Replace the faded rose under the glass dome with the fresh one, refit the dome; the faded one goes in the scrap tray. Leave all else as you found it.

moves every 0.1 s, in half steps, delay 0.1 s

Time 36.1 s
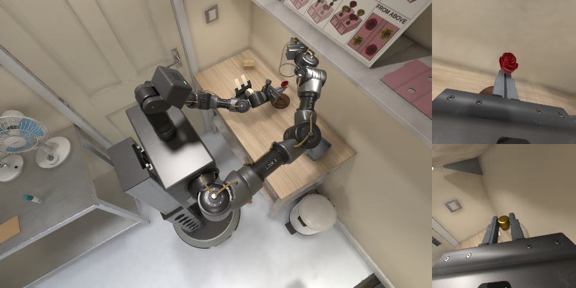C562 R574676470501517598600500499023e558677342 L576756468581524553555501416002e456745446

L497512500
L497510500
L500510500
L501510498
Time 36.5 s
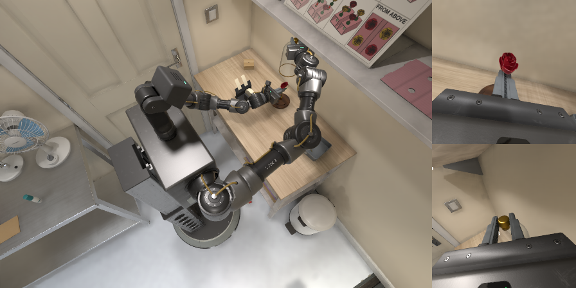C562 R574676470501517598600500499023e558677342 L575758468581524553555501416002e455745445

L498512499
L498510499
hold
hold
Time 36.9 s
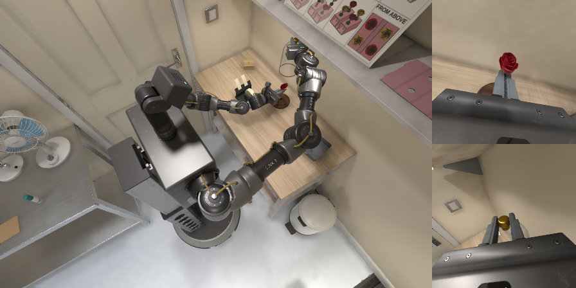C562 R574676470501517598600500499023e558677342 L575760468581524553555501416002e455746444

hold
L500500500500500500532
hold
hold
hold
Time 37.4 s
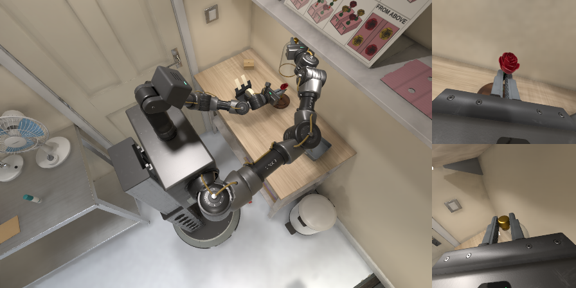C562 R574676470501517598600500499023e558677342 L575760468581524553555501416014e456746444

hold
hold
L497498497
L491494492
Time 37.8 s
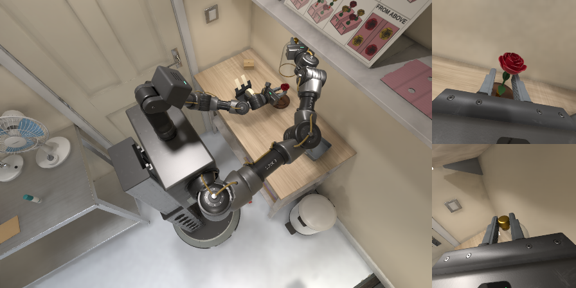C562 R574676470501517598600500499023e558677342 L575760468581524553555501416034e456746444

L479490485
L457484473
L439480461
L428478452e454516506
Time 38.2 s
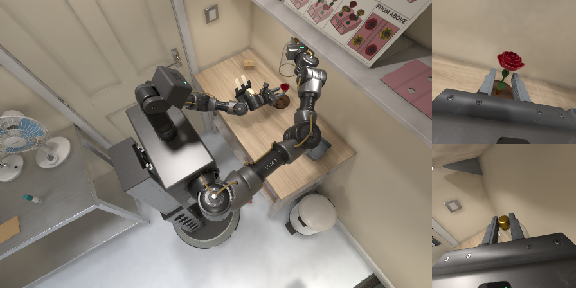C562 R574676470501517598600500499023e558677342 L573759466581524553555501416034e452747445

L425478452e458516504
L437482460e467514499
L456488472
L479492485
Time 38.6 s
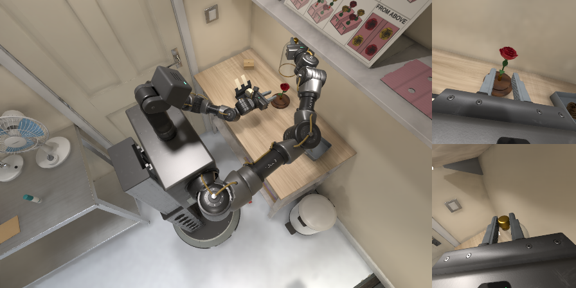C562 R574676470501517598600500499023e558677342 L557754456581524553554501416034e443751446

L492498494
hold
hold
hold
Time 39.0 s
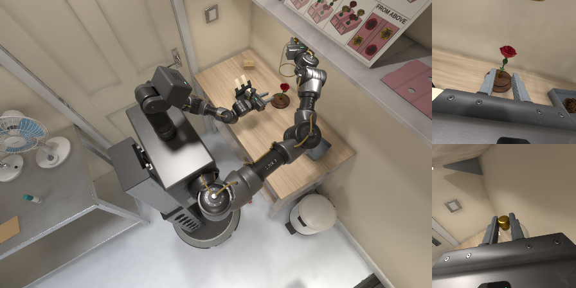C562 R574676470501517598600500499023e558677342 L554754454581524553555501416034e442752445

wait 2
R498510499
R498526499
R498548499
R500560500e497546497
R498578499e496556499
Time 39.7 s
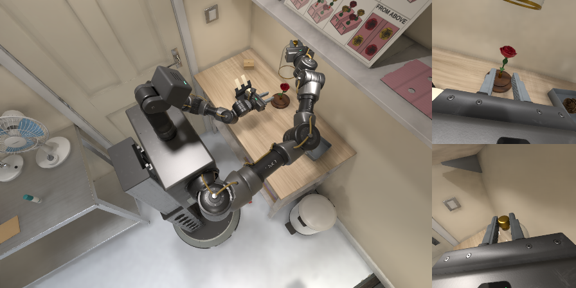C562 R574681470501517598600500499023e558680342 L554754454581524553555501416034e442752445

R498586499e493560497
R498592499
R498592499
R498592499
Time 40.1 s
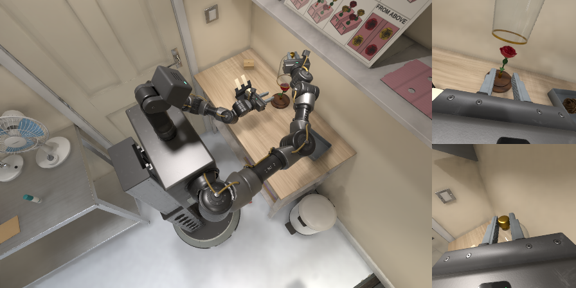C562 R574698470501517598600500499023e557692341 L554754454581524553555501416034e442752445

R498592499
R498590499
R498588499
R498576499
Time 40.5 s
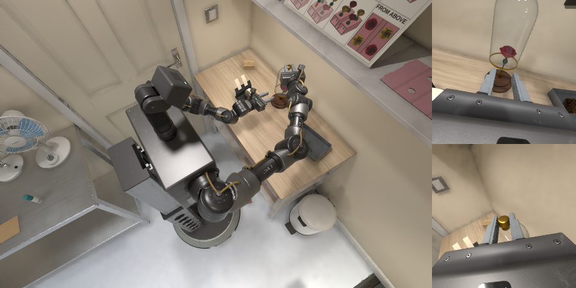C562 R574717470501517599600500499023e553702342 L554754454581524553555501416034e442752445

R498564499
R498546499
R498532499
R498514499
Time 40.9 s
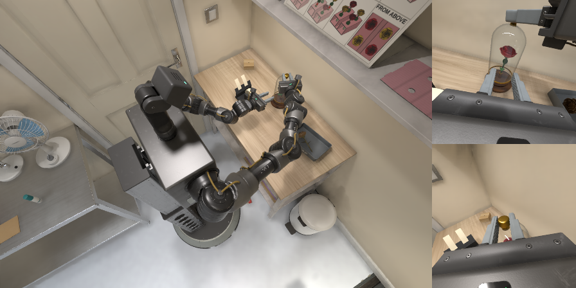C562 R574731470501517599600500499023e549708344 L554754454581524553555501416034e442752445

hold
hold
R501498498
hold
hold
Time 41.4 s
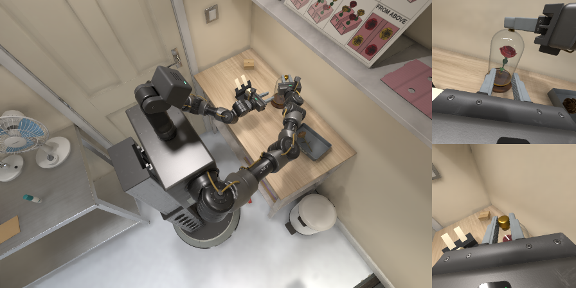C562 R574733470501517598600500499023e548709344 L554754454581524553555501416034e442752445

hold
R498500499
R498504499
R501508498
R501508498
R500508500
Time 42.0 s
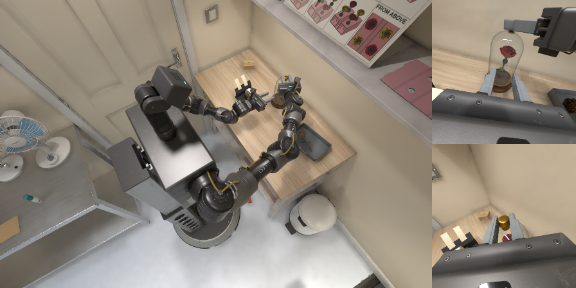C562 R574734470501517598600500499023e548709345 L554754454581524553555501416034e442752445

R497510500
R498508499
hold
hold
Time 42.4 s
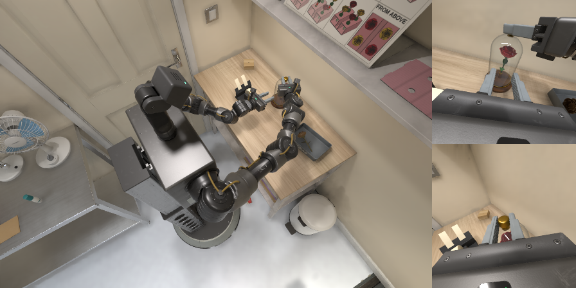C562 R574736470501517598600500499023e547710345 L554754454581524553555501416034e442752445

R500500500498500499533
hold
hold
hold
hold
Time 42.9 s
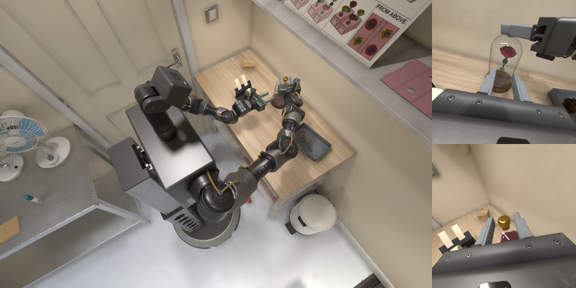C562 R574736470501518598600499499048e547709345 L554754454581524553555501416034e442752445

hold
R499498489 L497498497
R499494473 L492496494
R500488446 L484494487
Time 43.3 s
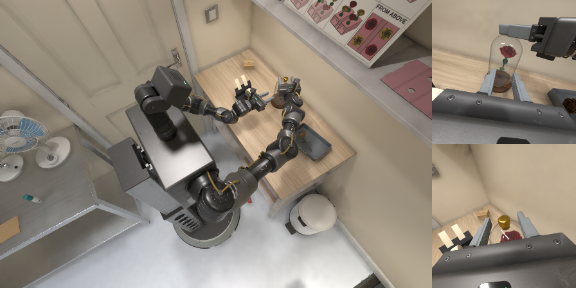C562 R574736470501518598600499499056e547710344 L554753454581524553555501416034e442752445

R500476420 L477492481
R499466406 L471490479
R500456405 L470490480
R497458418 L473492483
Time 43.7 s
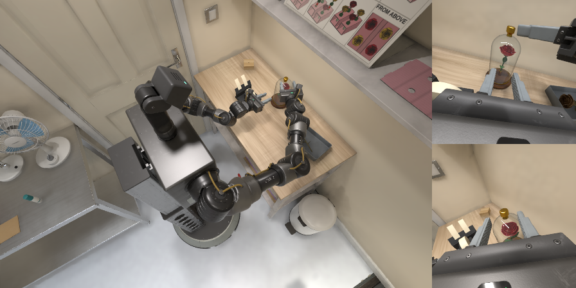C562 R574733458502518598600499498056e558714326 L550752451581524553555501416034e440753443

R498468439 L479494488
R498480465 L488496493
L494500498
R501498498
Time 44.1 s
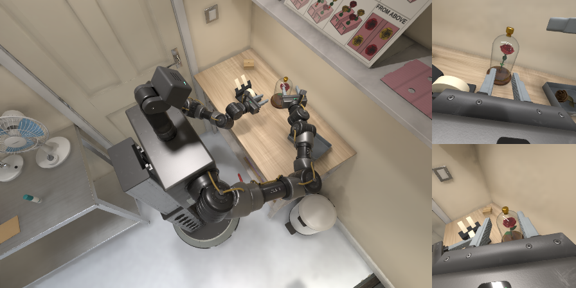C562 R573725442502518598600499499056e564713311 L545751448581524553555501416034e438755441

hold
hold
L500498500
hold
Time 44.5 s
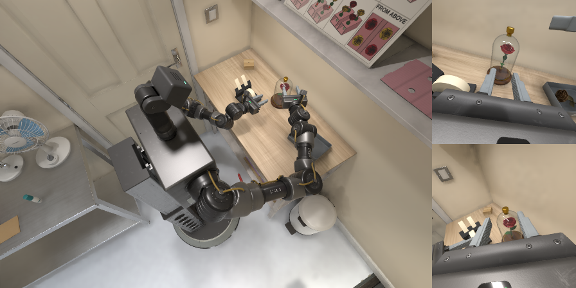C562 R574725442501518598600499499056e564713311 L545751448581524553555501416034e438755441

hold
hold
hold
hold
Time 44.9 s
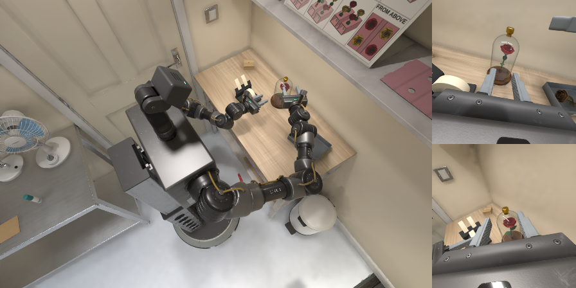C562 R574725442501518598600499499056e564713311 L545751448581524553555501416034e438755441

hold
hold
hold
hold
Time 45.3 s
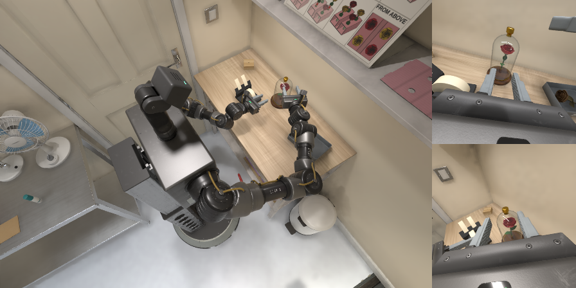C562 R574725442501518598600499499056e564713311 L545751448581524553555501416034e438755441

done
